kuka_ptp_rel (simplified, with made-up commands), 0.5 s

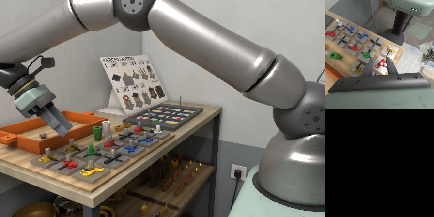R joints -18 54 -1 60 -11 103 -18, 568 119 118, -52 -36 -78, -58 81 1, 36. Torso joints 477. Base. Camera 52 559 328, 46 -86 -24, -88 -47 1

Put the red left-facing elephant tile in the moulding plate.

PTP_REL {A1 -0.15, A2 -0.45, A3 0.04, A4 1.71, A5 0.13, A6 -1.18, A7 0.42}
